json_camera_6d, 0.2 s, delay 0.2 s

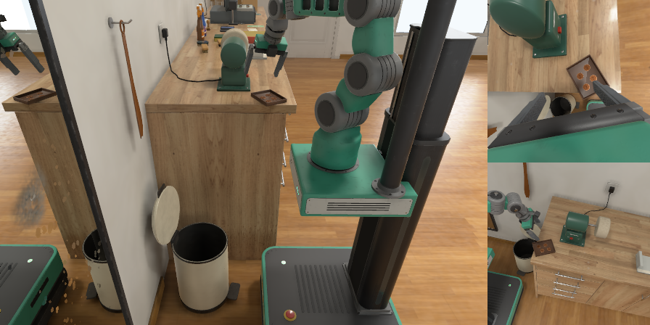R 69 -352 1302, -22 59 77, 97 2 26, 110. Camera 1432, 1 -85 -53
{"arm": {"position": [0.069, -0.352, 1.302], "rotation": [-0.140, -0.805, 0.577, 0.965, 0.020, 0.261], "gripper": 0.110}}

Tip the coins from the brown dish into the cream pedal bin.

{"arm": {"position": [0.103, -0.349, 1.322], "rotation": [-0.400, -0.741, 0.539, 0.900, -0.209, 0.382], "gripper": 0.110}}
